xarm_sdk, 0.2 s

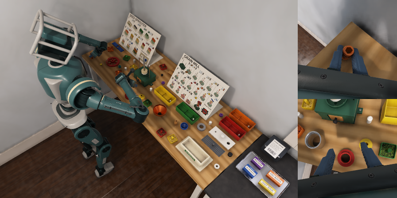R 426 -106 145, 52 22 -83, 39 -92 0, 58. L 397 472 37, -35 62 -71, 87 49 0, 21. Base. Camera -151 -1021 1371, 38 47 -79, 78 -63 0
right.set_servo_cartesian([426.4, -105.5, 145.2, -179.9, -34.3, 23.2])
right.set_gripper_position(451)
left.set_servo_cartesian([397.2, 471.7, 37.3, -179.9, -45.2, 119.5])
left.set_gripper_position(160)
base.move(0.0, 0.0, 0.0)

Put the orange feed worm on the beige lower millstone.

left.set_servo_cartesian([397.3, 470.9, 43.3, -179.9, -45.1, 119.5])
left.set_gripper_position(2)
